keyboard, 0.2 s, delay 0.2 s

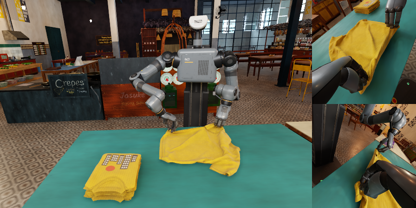R 72 521 1047, 0 99 10, 99 -1 12, 0, tips 18 44 121, 25 58 124, 6 60 124, -13 54 121. L 381 505 1070, -2 92 40, 43 -35 83, 0, tips 15 -47 121, 24 -56 125, 6 -58 125, -13 -50 121. Base. Camera 1367, -1 32 95, 100 3 0

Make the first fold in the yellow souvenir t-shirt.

R> f2 w2 i1 L> f4 w4 i1
